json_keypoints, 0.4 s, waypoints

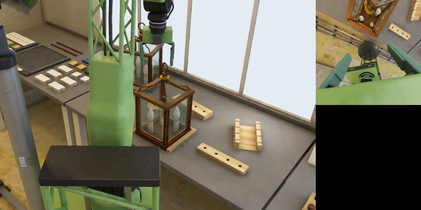R 509 -134 442, 0 0 -100, 0 -100 0, 104. Base. Camera -706 -120 1029, 84 -1 -54, -1 -100 2
{"arm": {"points": [509.0, -133.9, 562.5, 508.5, -71.8, 442.6, 509.0, -195.6, 442.3]}, "base": [0.0, 0.0, 0.000]}

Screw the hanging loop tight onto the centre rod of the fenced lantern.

{"done": true}
